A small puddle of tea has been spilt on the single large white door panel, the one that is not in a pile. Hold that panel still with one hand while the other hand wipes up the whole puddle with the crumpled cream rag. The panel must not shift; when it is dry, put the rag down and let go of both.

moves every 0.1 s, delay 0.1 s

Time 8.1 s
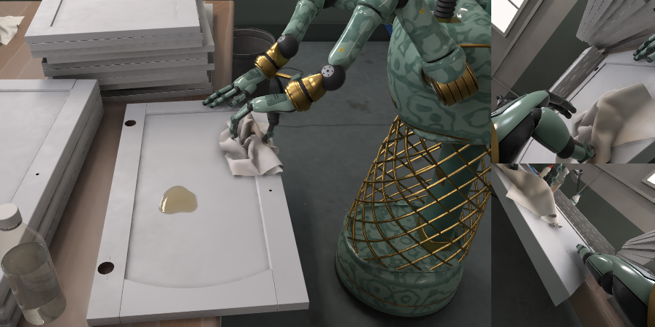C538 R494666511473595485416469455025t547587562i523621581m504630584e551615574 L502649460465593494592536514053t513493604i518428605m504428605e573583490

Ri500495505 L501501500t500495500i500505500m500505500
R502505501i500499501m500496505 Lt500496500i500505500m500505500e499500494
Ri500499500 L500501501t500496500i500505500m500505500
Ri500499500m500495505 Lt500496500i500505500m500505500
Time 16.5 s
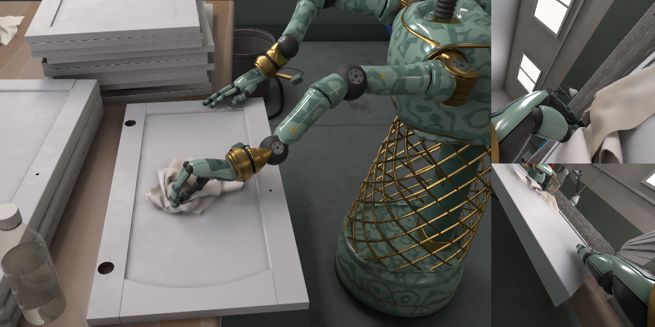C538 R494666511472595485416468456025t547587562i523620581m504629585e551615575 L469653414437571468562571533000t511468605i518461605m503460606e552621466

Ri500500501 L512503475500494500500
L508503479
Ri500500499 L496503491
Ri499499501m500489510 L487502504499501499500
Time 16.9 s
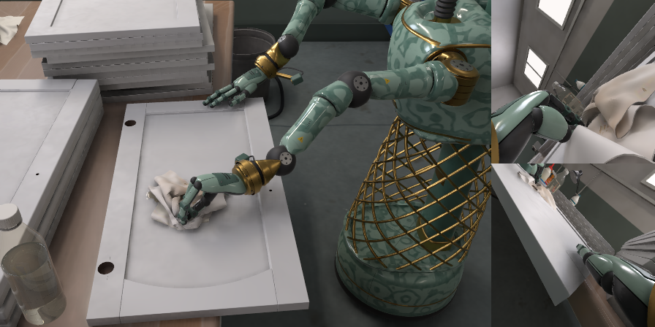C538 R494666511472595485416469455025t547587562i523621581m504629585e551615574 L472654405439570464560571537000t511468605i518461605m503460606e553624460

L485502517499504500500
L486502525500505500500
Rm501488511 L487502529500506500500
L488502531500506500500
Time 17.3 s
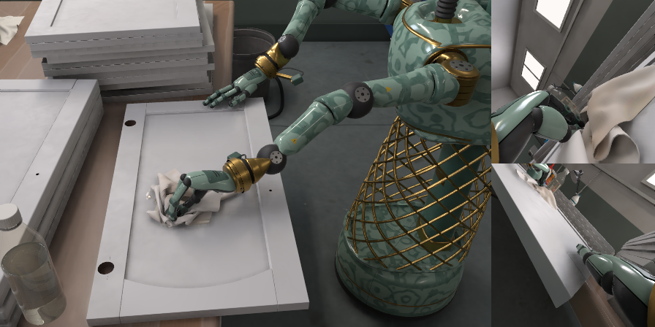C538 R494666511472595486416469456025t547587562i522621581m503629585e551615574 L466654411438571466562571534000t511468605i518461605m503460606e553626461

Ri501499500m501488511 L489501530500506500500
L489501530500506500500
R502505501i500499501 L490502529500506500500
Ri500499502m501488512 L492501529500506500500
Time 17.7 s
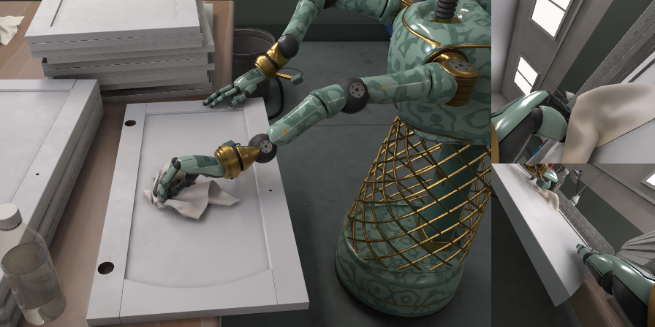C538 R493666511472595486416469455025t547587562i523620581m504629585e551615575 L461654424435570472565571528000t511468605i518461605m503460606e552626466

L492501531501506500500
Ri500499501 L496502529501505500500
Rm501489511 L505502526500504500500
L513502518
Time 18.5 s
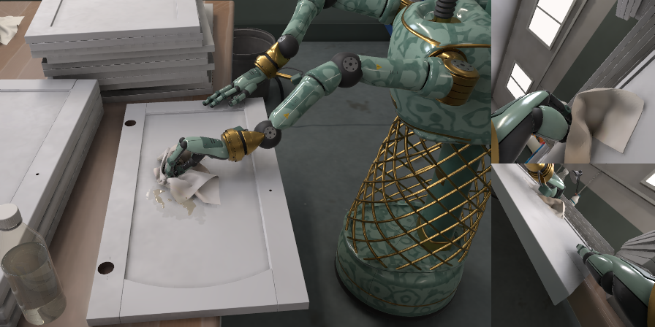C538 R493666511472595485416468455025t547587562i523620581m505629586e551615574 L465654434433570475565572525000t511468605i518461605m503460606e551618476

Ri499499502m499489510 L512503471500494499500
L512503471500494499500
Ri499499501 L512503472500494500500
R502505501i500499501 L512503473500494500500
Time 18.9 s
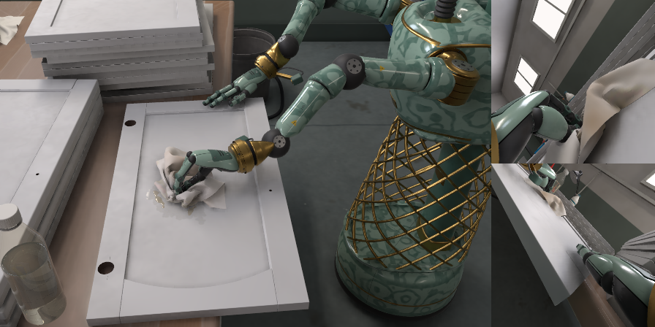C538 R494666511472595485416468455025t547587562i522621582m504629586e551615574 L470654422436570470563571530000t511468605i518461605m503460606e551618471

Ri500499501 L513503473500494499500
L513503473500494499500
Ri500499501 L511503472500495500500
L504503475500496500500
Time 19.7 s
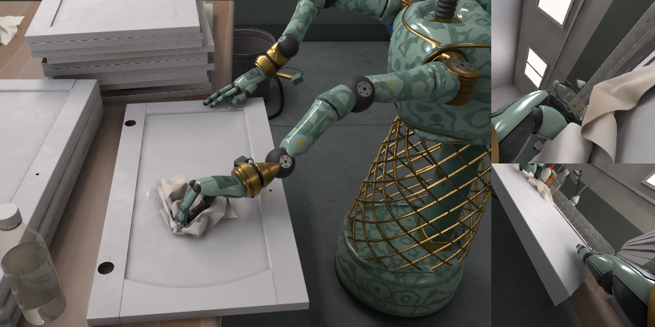C538 R494666511472595486416469455025t547587562i522620581m503629586e551615574 L470654405439570464560571537000t511468605i518461605m503460606e554625458

L486502528500505500500
Ri501499501 L486502530500506500500
L488502530500506500500
L489501530500506500500
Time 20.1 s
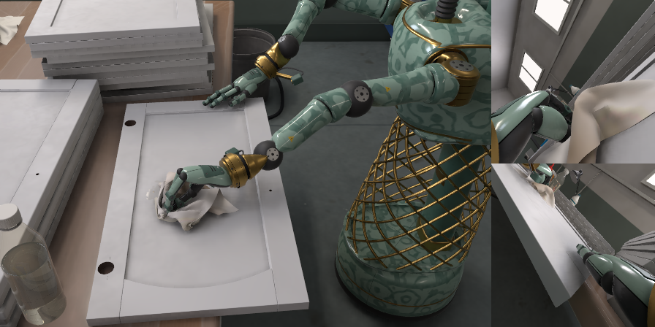C538 R494666511472595486416469456025t547587562i523620581m503629586e551615574 L464654416436570469563571532000t511467605i518461605m503460606e553626463

L490501530500506500500
L491502529500505500500
Ri500500501 L491502529500505500500
L493502530500506500500
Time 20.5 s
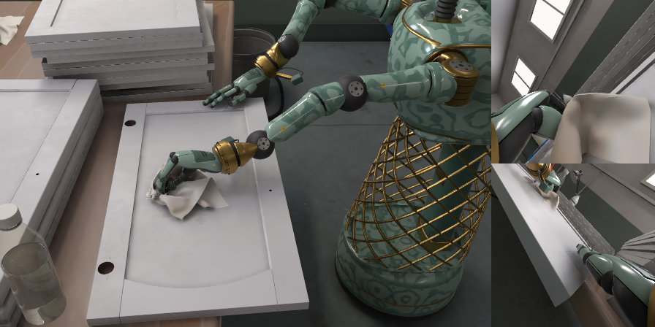C538 R494666511472595485416468455025t547587562i523620581m503629586e551615574 L460654428434570473565571527000t511467605i518461605m503460606e551626467

Rm501490510 L495502530500506500500
Ri500498502 L499502531500506500500
Ri499497503 L504502531500506500500
Ri499498502 L508502531501505499500
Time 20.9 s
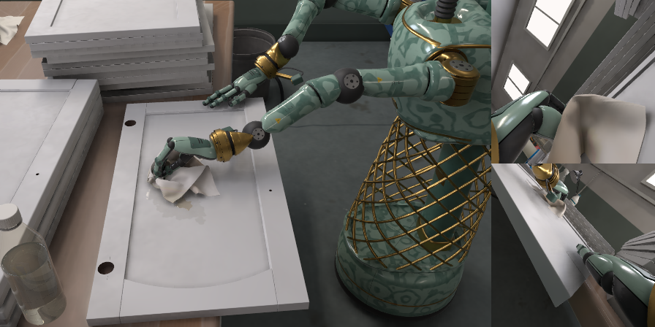C538 R494666511472595486416469456025t547587562i523621582m504629586e551615574 L458654440432570479567571521000t511467605i518461605m503460606e551622475

Ri499500500 L511502530501505499500
L511502528500505500500
L509502524500504500500
Ri500500499 L506503518500503499500
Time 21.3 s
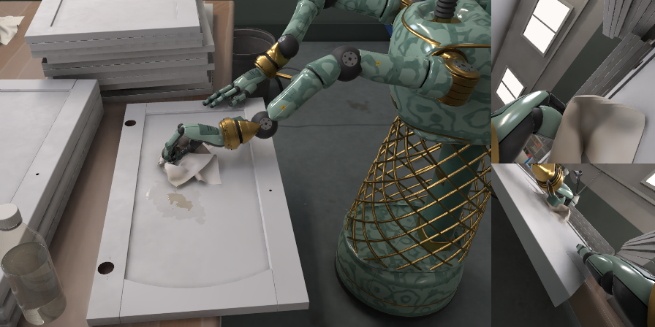C538 R494666511472595485416468455025t547587562i522621581m504629586e551615574 L462654451430570483568571517000t511467605i518461605m503460606e552616484

L504503510
Ri500499500
R502505501
Ri500500501
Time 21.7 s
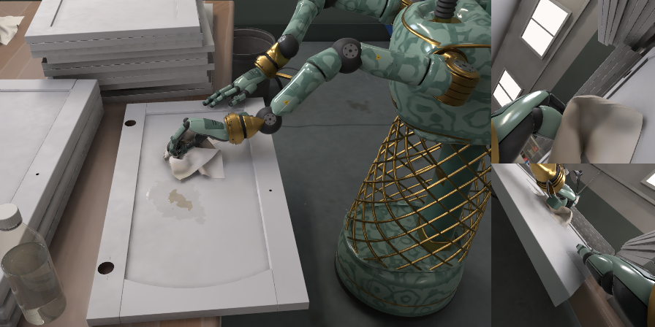C538 R494666511472595485416469455025t547587562i522620581m504629586e551615574 L463654454431570485569571515000t511467605i518461605m503460606e552615486

Ri500500501 L500502501
L500503499
L500503495500499500500
Rm500489510 L500503490500498500500
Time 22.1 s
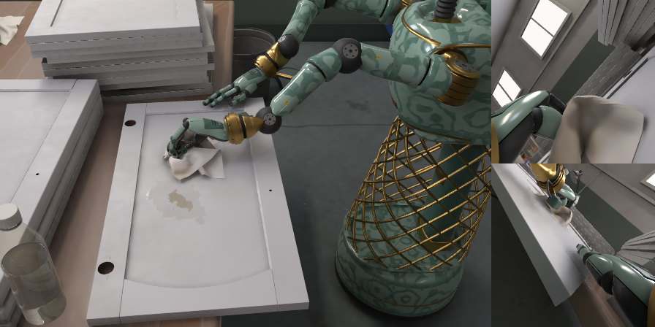C538 R494666511472595485416469456025t547587562i522621581m504629586e551615574 L463654454431570485569571515000t511467605i518461605m503460606e552616485

L500503486500498500500
R502505500 L500503483500497499500
R502505500501501498500 L500503480500496499500
L499504480500496500500
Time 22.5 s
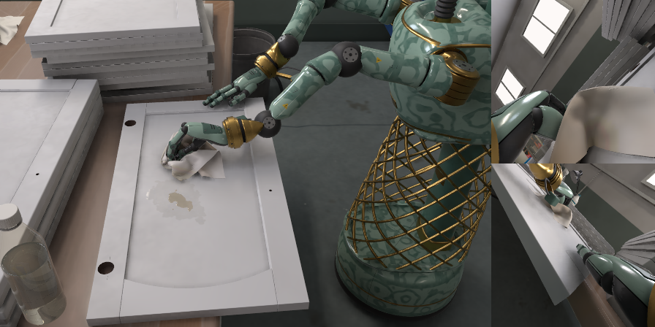C538 R494666511472595485416469455025t547587562i522621581m504629585e551615574 L463654448431571482568571518000t511467605i518461605m503460606e551617481

L500504480500496500500
Rm499489511 L501503480500497499500
L501503479500497499500
Ri500499501 L502503479500496499500
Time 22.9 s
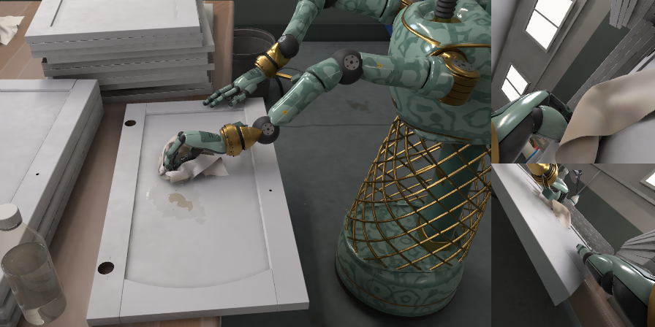C538 R494666511472595485416468456025t547587562i522621581m504629585e551615574 L462654440433571479567571522000t511467605i518461605m503460606e551618476

Rm499489511 L504503480500496500500
L506503481500496500500
L506503481499496499500
Rm499489510 L507503481499496499500
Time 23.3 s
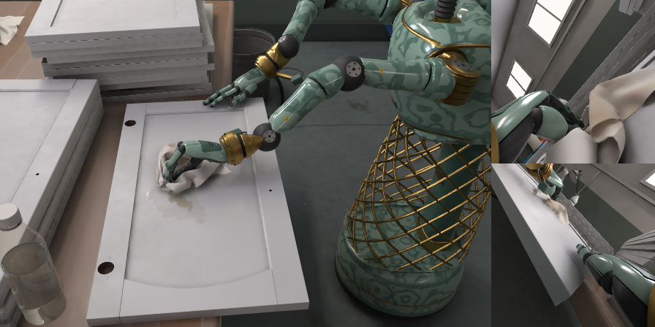C538 R494666511472595485416468456025t547587562i522621581m504629586e551615574 L464654431434571475566571526000t511467605i518461605m503460606e551619472

Rm498490510 L507503481500496500500
L507503481500496500500
Rm498489510 L508503481500496500500
Rm499489510 L508503481500496500500
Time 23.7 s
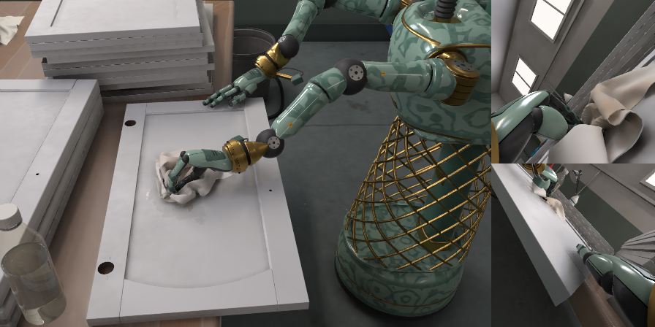C538 R494666511472595485416468456025t547587562i522621581m504629585e551615574 L466654423435571471564571529000t511467605i518461605m503460606e552619469

L508503481500496499500
L509503482500496499500
L509503481500496500500
Rm498489510 L509503481500496500500
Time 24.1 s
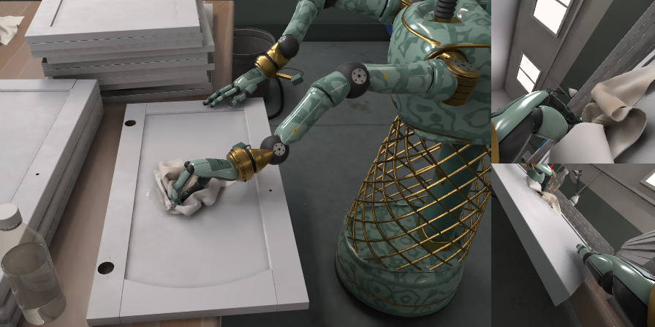C538 R494666511472595485416468456025t547587562i522621581m504629585e551615574 L469654416437571468563571533000t511467605i518461605m503460606e552619465

L510502482500496499500
L510502482500496499500
L507502482500496500500
Rm499489511 L500502484
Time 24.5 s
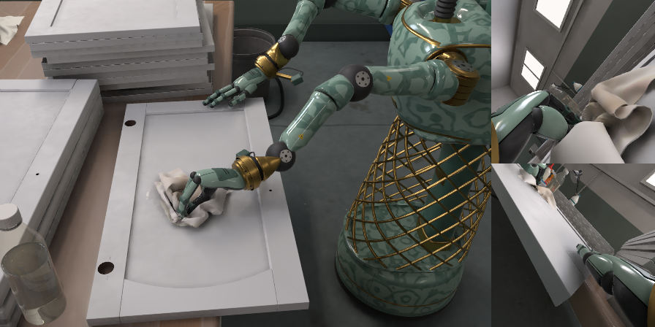C538 R494666511472595486416468456025t547587562i522621581m503629585e551615574 L473654408439571465561570536000t511467605i518461605m503460606e553619462

R502506501 L494502489
L491502499
R502505501 L489502508499502500500
L489502515499503500500
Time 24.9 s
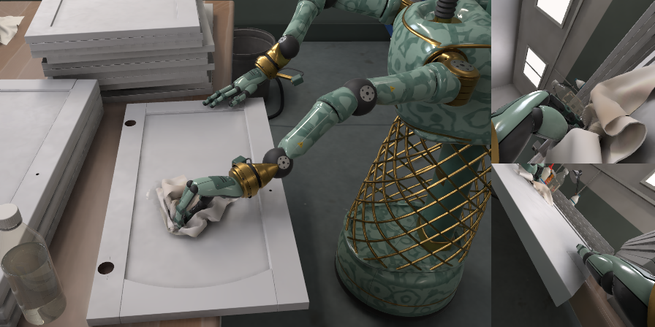C538 R494666511472595486416468456025t547587562i522621581m503629585e551615574 L470654405440571464561570537000t511467605i518461605m503460606e554625457

L491502518500504500500
Ri501499502 L491502521500504500500
Rm500489511 L491502521500504500500
L492502521500504500500
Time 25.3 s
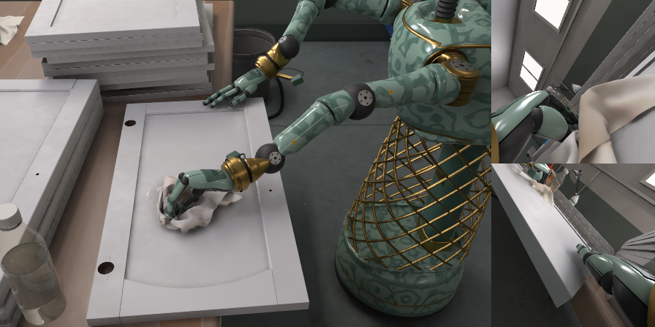C538 R494666511472595486416468456025t547587562i523621581m503629585e551615574 L466654411438571467562571533000t511467605i518461605m503460606e553626460

Ri500497503 L493502520500504500500
Ri500496504m500489510 L494502519500504500500
Ri500497503m500490510 L493502520500504500500
Ri500500499m500490510 L493502520500504500500
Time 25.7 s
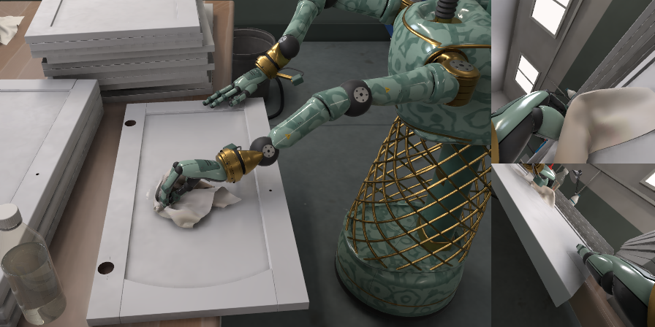C538 R494666511472595486416468456024t547587562i523620582m503629586e551615574 L463654419436571470564571530000t511467605i518461605m503460606e553626463

Ri500500499m500489510 L494502521501504500500
Rm500490509 L494502521501504500500
Ri500499501 L495502521500504500500
Rm500489510 L495502521500504500500
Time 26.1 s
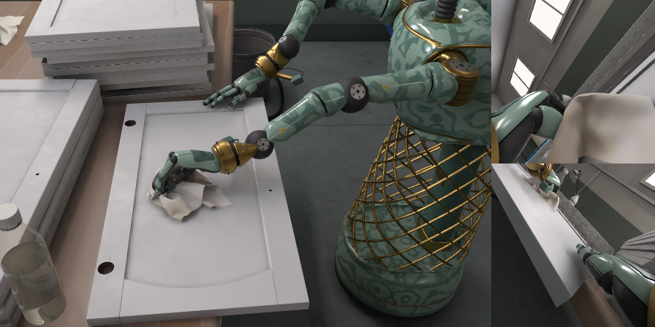C538 R494666511472595486416468456025t547587562i523620581m504629585e551615574 L460654427434571474566571526000t511467605i518461605m503460606e552626466

L496502521500504499500
Ri499499502 L498502522500504499500
L500502522500503500500
L502502522500504500500
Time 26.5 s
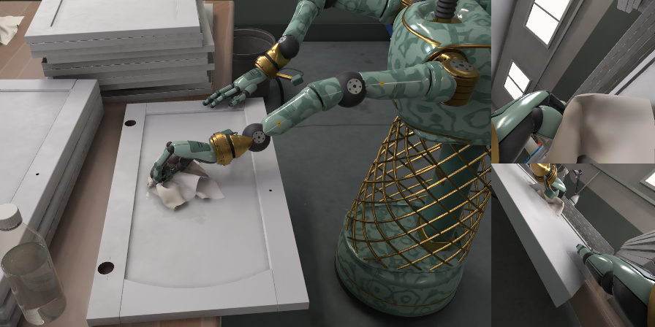C538 R494666511472595486416468456025t547587562i523621581m503629585e551615574 L458654435433571477567571523000t511467605i518461605m503460606e551623470

Rm500489511 L504502521500504500500
L505502521501504500500
L506502521
L507502521500503499500
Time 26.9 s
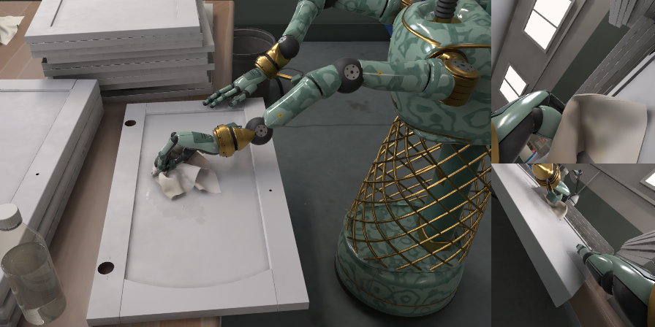C538 R494666511472595486416468456025t547587562i522621581m503629586e551615574 L459654443432571481568571520000t511467605i518461605m503460606e551619477

Ri500499501 L506502519500504499500
L505502516500503500500
L504503513500502500500
hold
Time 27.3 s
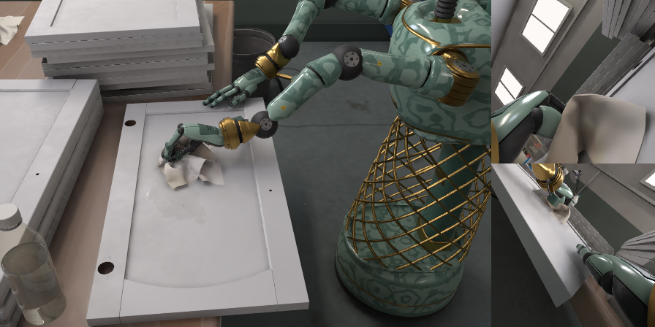C538 R494666511472595486416468456025t547587562i523620581m503629586e551615574 L462654450431571483569571517000t511467605i518461605m503460606e552616482

Rm501489510
hold
hold
hold
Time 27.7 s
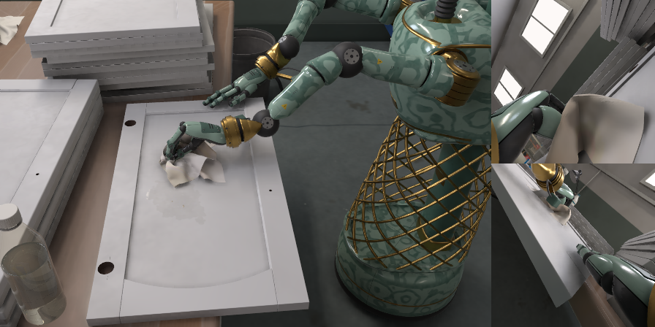C538 R494666511472595486416468456025t547587562i523620581m504629586e551615574 L462654451431571484569571517000t511467605i518461605m503460606e552616482

L500502499
L500502494500499499500
L500502489500498499500
R502505501i499499501 L501503484500497500500
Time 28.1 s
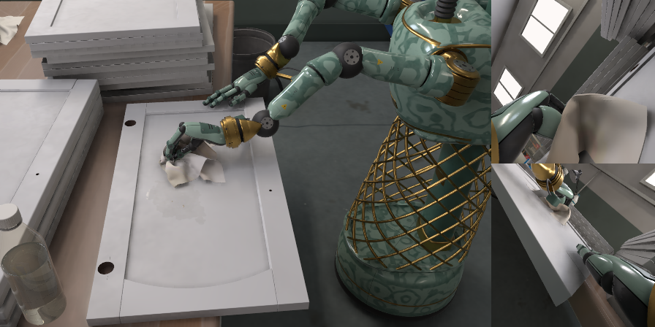C538 R494666511472595485416468456025t547587562i523621581m505629585e551615574 L462654449432571483569570517000t511467605i518461605m503460606e551616480

Rm499489511 L501503480500496500500
L501503478500496500500
L501503476500495500500
L502503476499495499500
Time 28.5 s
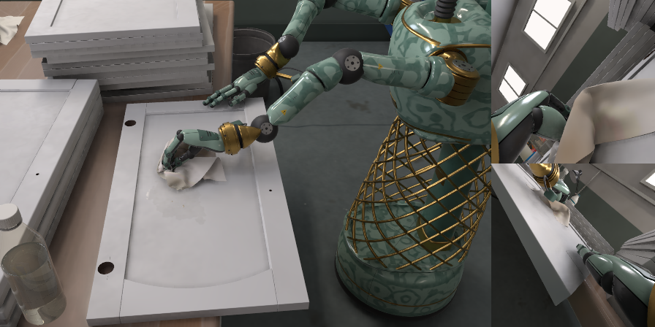C538 R494666511472595485416468456025t547587562i522621581m504629585e551615574 L462654441432571480568571521000t511467605i518461605m503460606e551618475

L504503477499496499500
Rm499488511 L506503477500496500500
L507503477500495500500
L508503477500495500500
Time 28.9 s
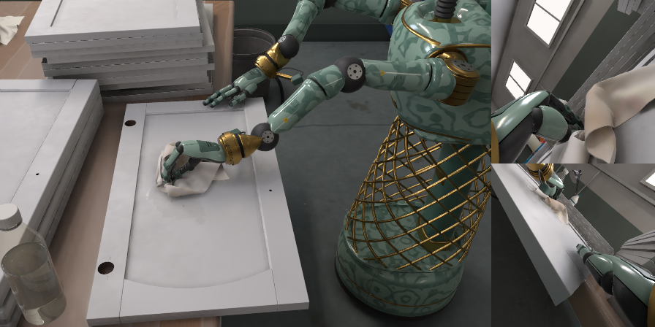C538 R494666511472595485416468456025t547587562i522620581m504629586e551615574 L463654431434571475566571525000t511467605i518461605m503460606e551619470

L509503478500495500500
Rm498489511 L510503478500495499500
L510503478500495499500
L511503477500495500500
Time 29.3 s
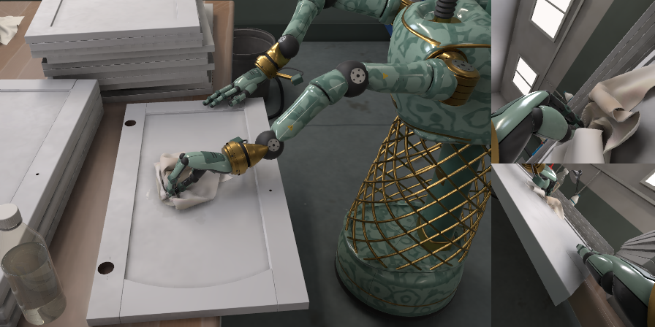C538 R494666511472595485416468456025t547587562i522620581m504629586e551615574 L466654421436571471564570530000t511467605i518461605m503460606e552619466

L511503478500496500500
Rm499489510 L511503478500496499500
L509503479499495499500
L504503483
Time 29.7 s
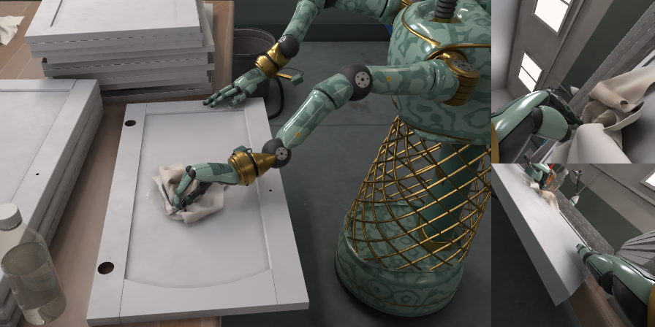C538 R494666511472595485416468456025t547587562i522620581m504629586e551615574 L471654412438571467562570534000t511467605i518461605m503460606e553619462

L495503494
L489503504500501500500
L488503514500503500500
R502505501i501499501 L490503520500504500500
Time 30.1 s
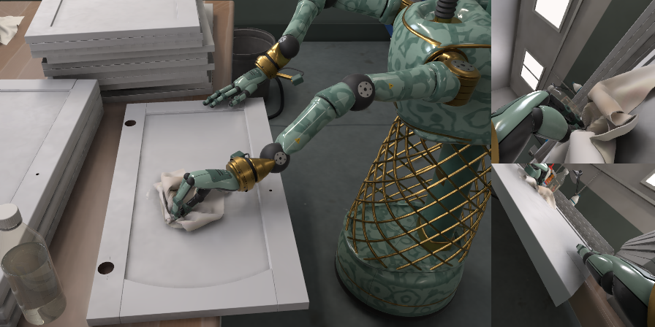C538 R494666511472595486416468456025t547587562i522620581m503629586e551615574 L468654410438571466562571534000t511467605i518460605m503460606e553624460

L490503524500505500500
R501506502 L490502525500505500500
L491502525500505499500
L492502524501505499500
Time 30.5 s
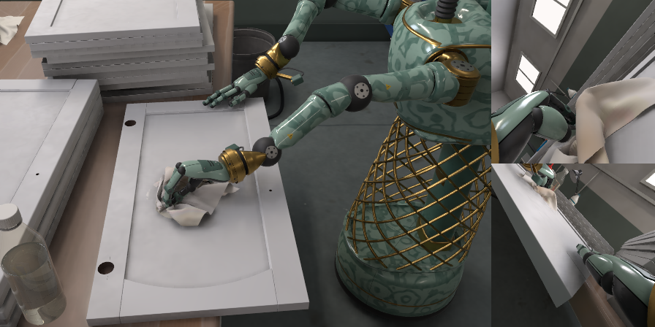C538 R494666511472595486416468456025t547587562i522620581m503629585e551615574 L464654419436571470564571530000t511467605i518461605m503460606e552623464

R502505501 L494503523501504500500
L494503524500504500500
R502506501m500489511 L495502525500505500500
L496502525500505500500
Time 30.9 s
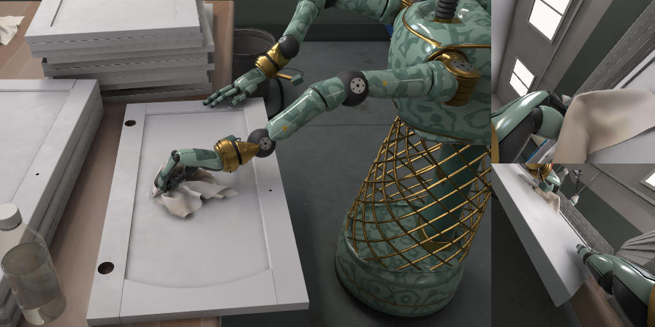C538 R494666511472595486416468456025t547587562i523620581m503629585e551615574 L461654429435571474566570526000t511467605i518461605m503460606e551622468

Ri500499502 L498503525500505500500
L500502526500505500500
L502502526501504500500
Ri500499501 L503503524501504499500
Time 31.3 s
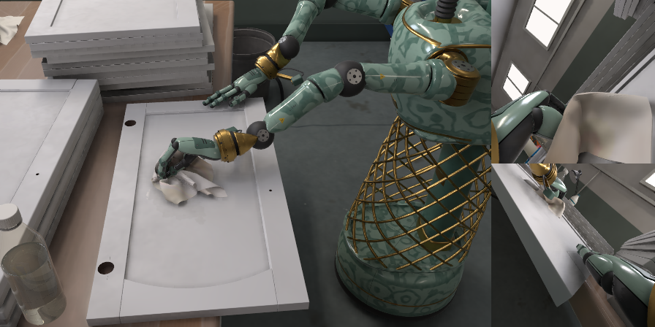C538 R494666511472595485416468456025t547587562i523621581m504629585e551615574 L460654439433571478567571521000t511467605i518461605m503460606e551619474

L503502520500504499500
L503502515
Ri501500500
hold
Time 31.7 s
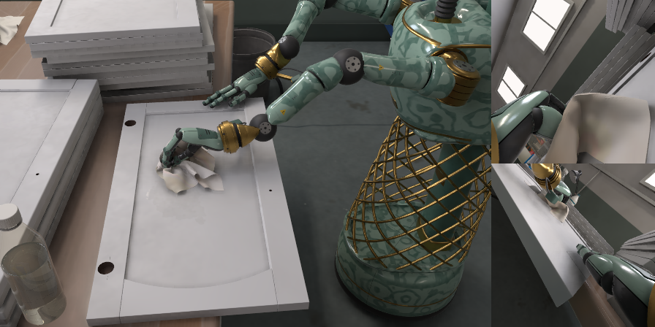C538 R494666511471595485416468456025t547587562i523621581m503629585e551615574 L461654446432571481568570519000t511467605i518461605m503460606e551616478

hold
hold
Ri499500500
L502496501
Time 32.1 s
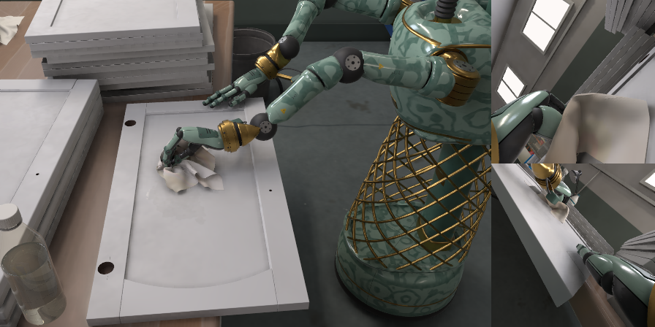C538 R494666511471595485416468456025t547587562i523621581m503629585e551615574 L461654446432571481569570519000t511467605i518461605m503460606e551616478

L504487503501501498500
L508475506501502496500
Ri500498501m500488510 L515463507501502493500
R503505502i500499501 L523459509502503491500
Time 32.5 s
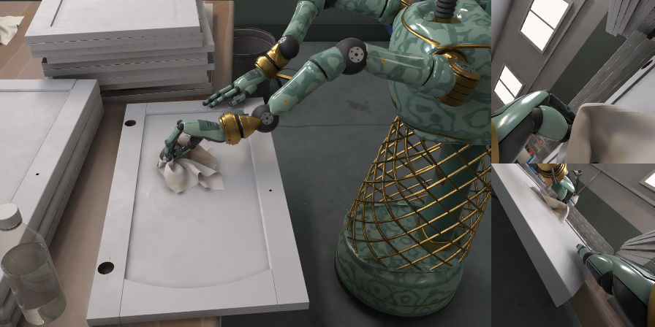C538 R493666511471595485416468456025t547587562i522621581m504629585e551615574 L464646447435574483572567518000t511467605i518461605m503460606e555604478

Rm500488510 L535469513502503489500
L544483517502504488500
Rm500489510 L548494520503504488500
Ri500499501 L547503519503504487500
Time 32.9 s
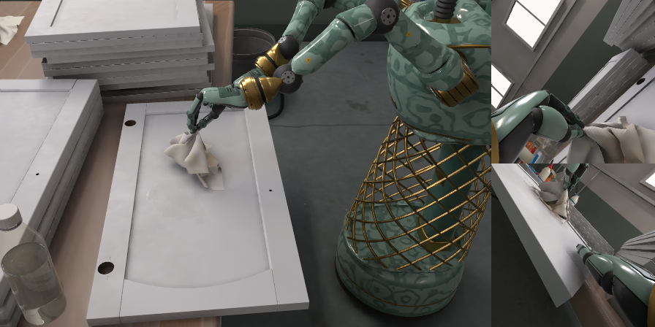C538 R494666511472595485416468456025t547587562i522621581m504629585e551615574 L480635453447584488582554517000t511467605i518461604m503460606e569584478

R502505501m500490510 L544512518502504488500
L536521515502503489500
L520529509502502492500
Rm500489511 L506531503502502495500
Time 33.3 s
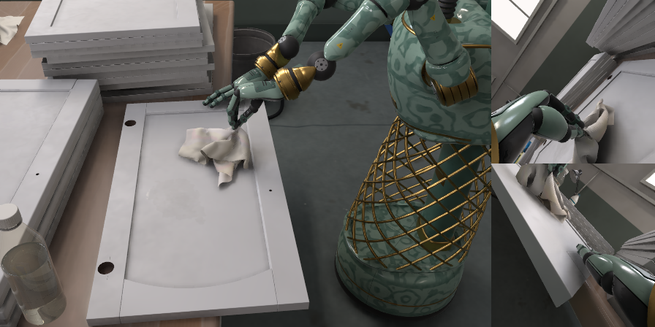C538 R494666511472595486416468456025t547587562i522621581m504629585e551615574 L497642460461592493591540514000t511467605i518461604m503460606e576579479

L501525500501501496500
Ri500498502m500487512 L501516500
Rm500487512 L501507501
hold
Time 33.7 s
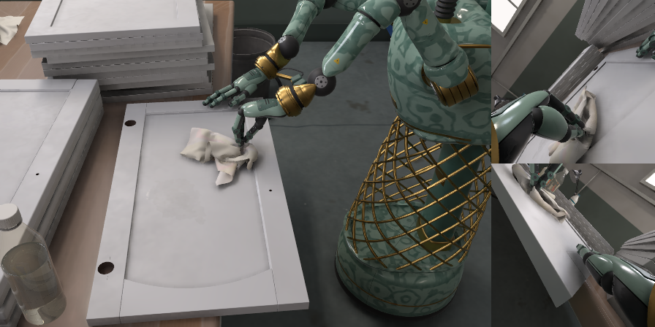C538 R493666511472595485416468456025t547587562i522620581m504629585e551615574 L498651460464593495592536514000t511467605i518461604m503460606e572582479

Rm500487512
hold
Ri500499502
hold
